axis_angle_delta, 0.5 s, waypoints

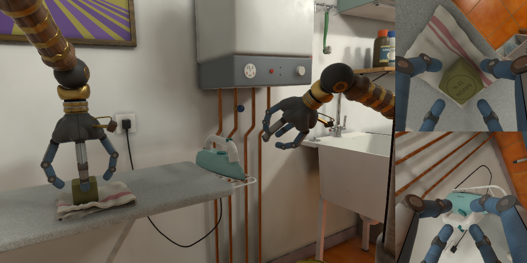R 422 -39 1021, 75 9 -66, -20 97 -9, 50, tips 0 -35 179, 35 0 179, 0 35 179, -35 0 178. L 491 580 963, -1 0 -100, -100 1 1, 94, tips 0 57 179, 57 0 179, 0 -57 178, -57 0 179. Camera -236 591 1181, 88 -44 -15, -45 -89 -4

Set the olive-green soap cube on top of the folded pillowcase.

right position: 0.0 0.0 0.0; gripper: 5.0; thumb: 0.0 0.0 -0.1; index: -0.1 0.0 0.0; middle: 0.0 -0.1 0.0; ring: 0.0 0.0 0.0
left position: 0.0 0.0 8.1; rotation: 0.05 -1.00 -0.04 0.1; gripper: 9.4; thumb: 0.0 0.0 0.0; index: 0.0 0.0 0.0; middle: 0.0 0.0 0.0; ring: 0.1 0.0 0.0
